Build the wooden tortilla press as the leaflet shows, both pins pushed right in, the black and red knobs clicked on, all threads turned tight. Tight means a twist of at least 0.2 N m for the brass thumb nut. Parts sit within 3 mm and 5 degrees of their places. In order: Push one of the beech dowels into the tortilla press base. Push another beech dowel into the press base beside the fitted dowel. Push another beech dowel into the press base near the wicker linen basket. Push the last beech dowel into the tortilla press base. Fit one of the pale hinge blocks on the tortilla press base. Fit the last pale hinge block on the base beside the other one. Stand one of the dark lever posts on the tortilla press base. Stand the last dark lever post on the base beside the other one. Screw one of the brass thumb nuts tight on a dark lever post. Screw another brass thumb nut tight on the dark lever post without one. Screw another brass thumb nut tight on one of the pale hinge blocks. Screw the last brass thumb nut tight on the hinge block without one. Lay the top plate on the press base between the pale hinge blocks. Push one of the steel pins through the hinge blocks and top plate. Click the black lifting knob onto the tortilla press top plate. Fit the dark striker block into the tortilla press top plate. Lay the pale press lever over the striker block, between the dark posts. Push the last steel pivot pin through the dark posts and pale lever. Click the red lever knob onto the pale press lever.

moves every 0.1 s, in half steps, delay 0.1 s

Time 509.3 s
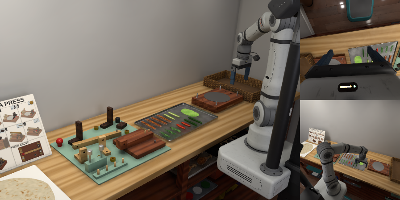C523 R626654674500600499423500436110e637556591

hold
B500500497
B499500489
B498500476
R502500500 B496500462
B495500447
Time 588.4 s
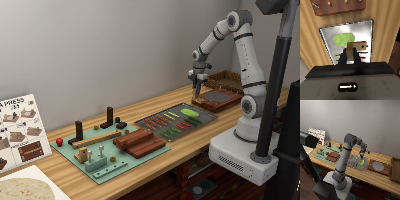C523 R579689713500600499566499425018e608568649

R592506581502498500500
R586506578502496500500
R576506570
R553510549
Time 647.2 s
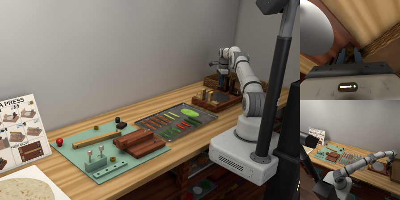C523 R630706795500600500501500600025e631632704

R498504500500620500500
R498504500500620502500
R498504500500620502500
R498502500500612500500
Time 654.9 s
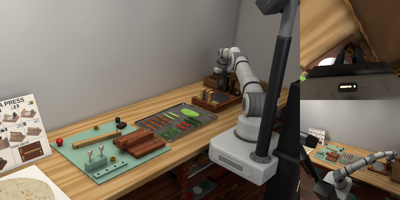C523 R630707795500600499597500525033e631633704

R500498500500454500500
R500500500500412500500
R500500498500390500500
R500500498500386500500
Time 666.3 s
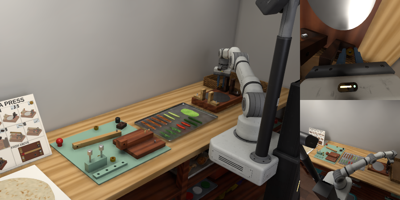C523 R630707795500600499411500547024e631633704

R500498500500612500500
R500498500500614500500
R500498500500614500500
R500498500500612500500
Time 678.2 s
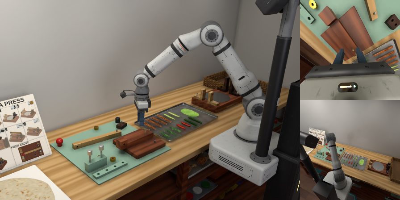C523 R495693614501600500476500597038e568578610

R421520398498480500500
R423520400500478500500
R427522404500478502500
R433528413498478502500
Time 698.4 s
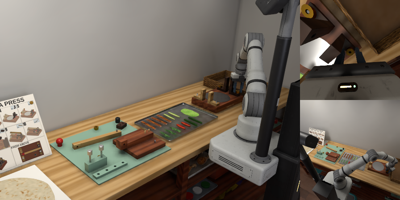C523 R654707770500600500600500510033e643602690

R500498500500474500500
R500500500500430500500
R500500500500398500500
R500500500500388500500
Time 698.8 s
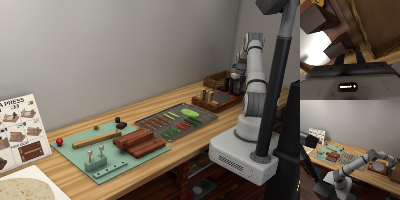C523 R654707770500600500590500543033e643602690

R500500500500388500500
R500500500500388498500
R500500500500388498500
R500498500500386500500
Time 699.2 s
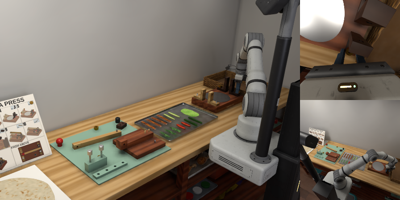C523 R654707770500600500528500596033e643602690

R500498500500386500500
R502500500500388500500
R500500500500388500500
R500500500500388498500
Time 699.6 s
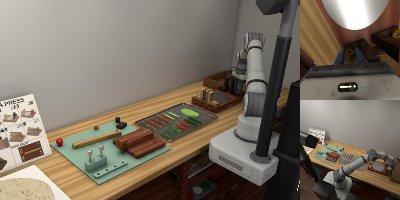C523 R654707770500600500447499585033e643602690

R500500500500388498500
R500500500500386498500
R500500500500386500500
R500498498500388500500
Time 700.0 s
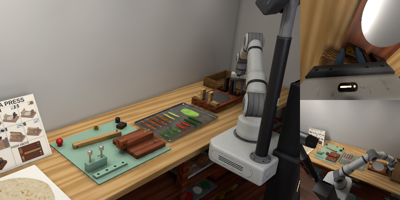C523 R654707770500600501401500516033e643602690

R500498498500388498500
R500500500500386498500
R500500500500386498500
R500500500500388498500
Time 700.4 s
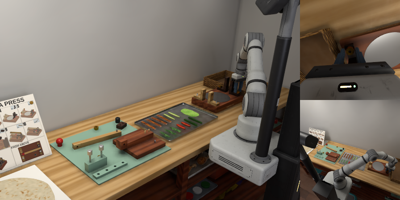C523 R654707770500600501423500437033e643602689

R500498500500388498500
R500500500498388500500
R500500500498388500500
R500500500500388498500
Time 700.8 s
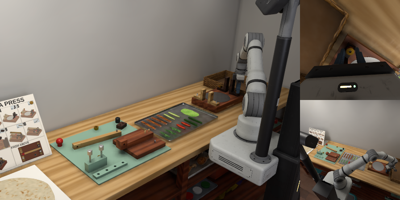C523 R654707770500600500495500400033e643602690

R500500500502386498500
R500500500500386500500
R502500500500412500467
R500500500500458500500
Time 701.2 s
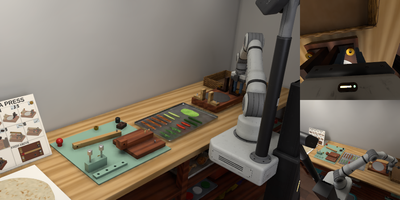C523 R654707770500600500570500429033e643602690

hold
R500498500
hold
hold
R498498500500526500500
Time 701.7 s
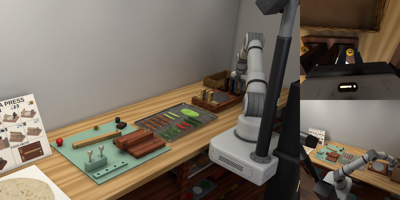C523 R654707770500600500577500437023e643602690

R498498500500570500500
R498498500500600502500
R498498500500612502500
R498498502500614500500
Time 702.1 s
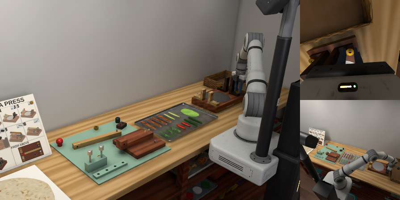C523 R654707770500600500543500410023e643602690

R498498502502614502500
R498498502502614502500
R498498502502614502500
R498498502502614502500
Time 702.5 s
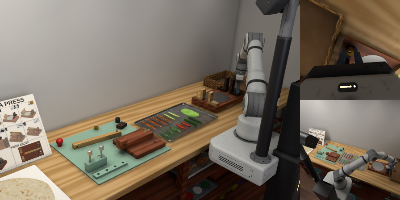C523 R654707770500600500461500408023e643602690

R498498502502614502500
R498498502502614502500
R498498502502614502500
R500498502502614502500
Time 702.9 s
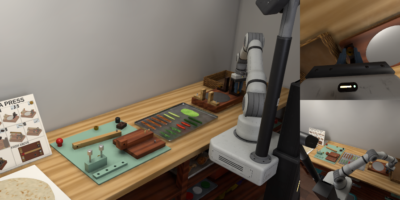C523 R654707770500600500405500468023e643602690

R500498502502614502500
R500498502502614502500
R500498502502614502500
R500498502502612502500
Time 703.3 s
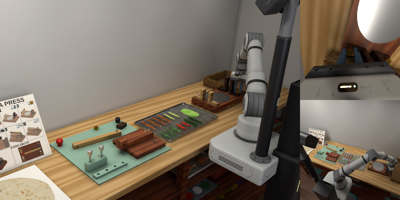C523 R654707770500600500414500550023e643602690

R500498502502612502500
R500498502502614502500
R500498502502614502500
R500498502502612502500
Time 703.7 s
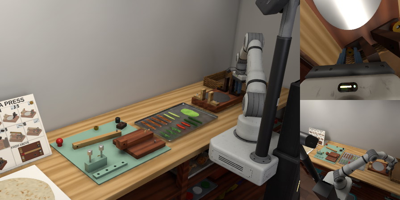C523 R654707770500600500480500598023e643602690

R500498502502612500500
R500498502502614500500
R500498502502614500500
R500498502502612500500
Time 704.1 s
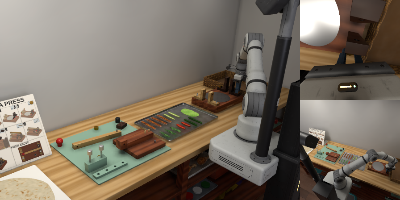C523 R654707770500600499560500580023e643603690

R500498500502612500500
R500498500502588500500
R500498500502544500500
hold
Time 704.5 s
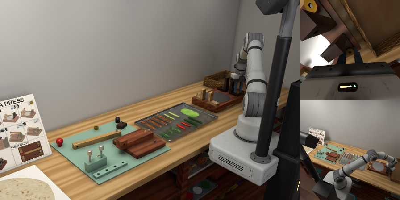C523 R654707770500600500599500515023e643603690

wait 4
R500496500
hold
hold
R500496500502500500510
hold
hold
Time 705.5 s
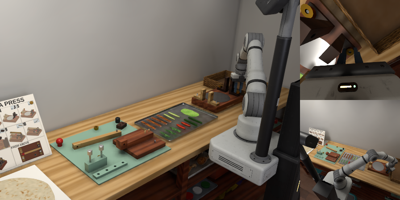C523 R654707770500600500600500510023e643602690

hold
hold
hold
R500500500500474500500
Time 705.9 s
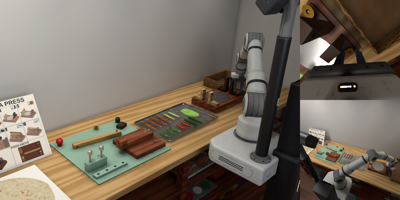C523 R654707770500600501600500510033e643602690

R500500500500430500500
R500500500500398500500
R500500500500388498500
R500500500500388498500
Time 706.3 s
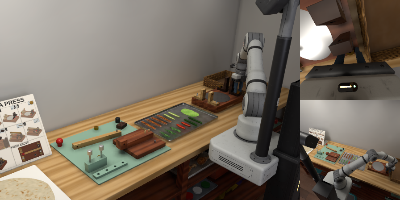C523 R654707770500600501579500561033e643602690

R500500500500388498500
R500500500498388500500
R500500498498386500500
R500500500500386500500
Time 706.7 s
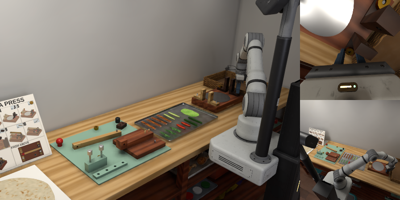C523 R654707770500600500508500600033e643602690

R500498500500388500500
R500498500500388498500
R500500500500388498500
R500500500500388500500
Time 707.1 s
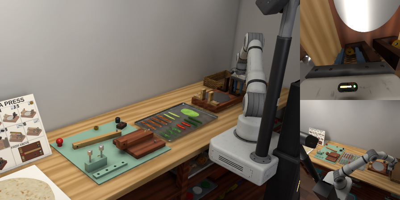C523 R654707770500600500430500572033e643602690

R500500500500386500500
R500500500500386498500
R500498500500388498500
R500498500500388500500
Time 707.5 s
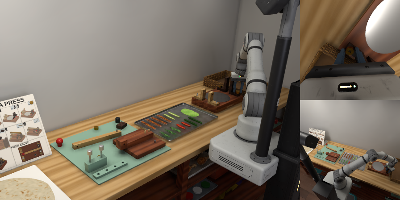C523 R654707770500600500400500495033e643602690

R502500500500388500500
R500500500500386498500
R500500500500386498500
R500500498500388498500
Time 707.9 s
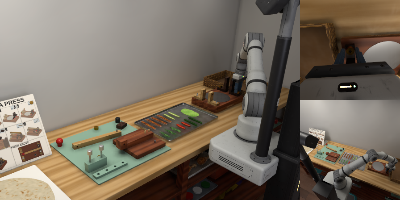C523 R654707770500600500438500422033e643602690

R500500498500388500500
R500498500500388500500
R500500500500388498500
R500500500500386498500
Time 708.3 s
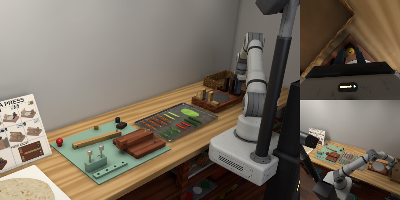C523 R654707770500600500516500401033e643602690

R500500500500386500500
R500500500500412500467
R500500500500458500500
R500498500
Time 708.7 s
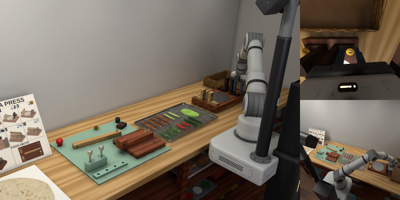C523 R654707770500600500577500436033e643602690

hold
hold
hold
R500498502500526500500
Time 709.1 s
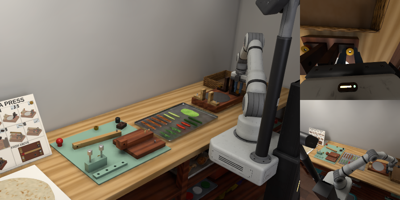C523 R654707770500600500577500437023e643602690

R500498502500570500500
R500500502500602500500
R500500502500612500500
R500500502502614500500
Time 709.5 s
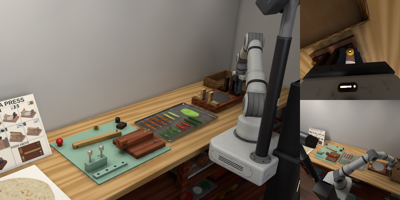C523 R654707770500600500533500406023e643602690

R500500502502614502500
R500500502502614502500
R500500502502614502500
R500498502502614500500
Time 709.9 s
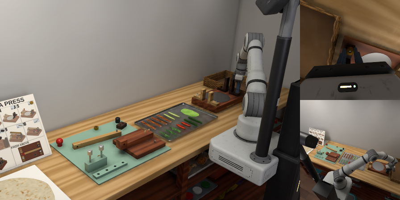C523 R654707770500600500451500413023e643602690

R500498502502614502500
R500500502502614502500
R500500502500614500500
R500500502500612502500
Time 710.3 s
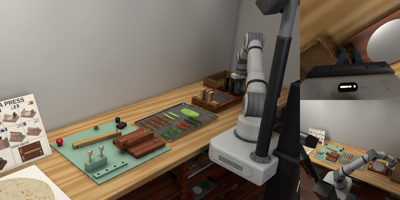C523 R654707770500600500402500479023e643602690

R500500502502612502500
R500500502502614502500
R500500502502614502500
R500500502502612502500
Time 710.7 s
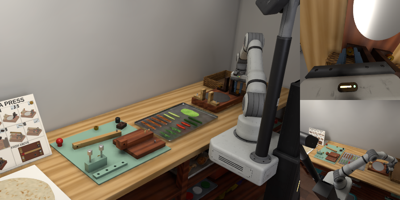C523 R654707770500600500419500559023e643602690

R500500502502612502500
R500500502502614502500
R500500502502614502500
R500498502502612502500
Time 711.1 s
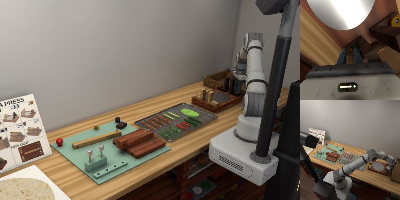C523 R654707770500600500491500600023e643602690

R500500502502612502500
R500500502502614502500
R500500502502614500500
R500500502502614500500
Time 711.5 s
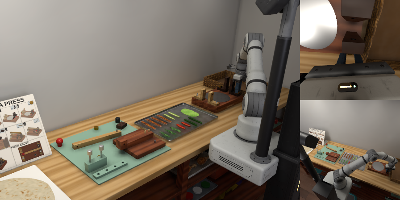C523 R654707770500600500568500573023e643603690

R500500502502612500500
R500500502502588500500
R500498502502544500500
hold
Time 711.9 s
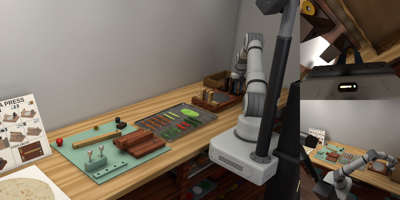C523 R654707770500600500599500511023e643603690

hold
R500498502502498500510
hold
hold
hold
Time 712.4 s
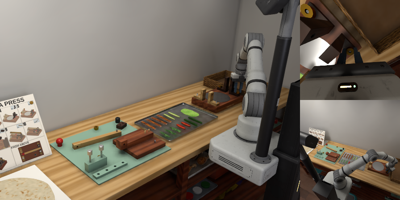C523 R654707770500600500600500510025e643603690

R500500498500492500500
R500500498500452500500
R500500500500408500500
R500500500500388500500
